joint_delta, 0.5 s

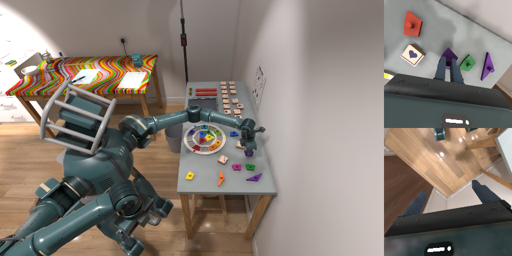R joints 134 33 -103 97 -52 97 -117, 398 -124 282, 0 0 -100, 0 100 0, 110. L joints 86 58 -80 57 -101 86 39, 558 531 61, 14 11 -98, 65 -76 1, 12. Torso joints 278. Base. Camera 697 -232 967, -40 59 -70, 85 53 -4

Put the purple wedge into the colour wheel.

L478710523837513562916488 B500500500
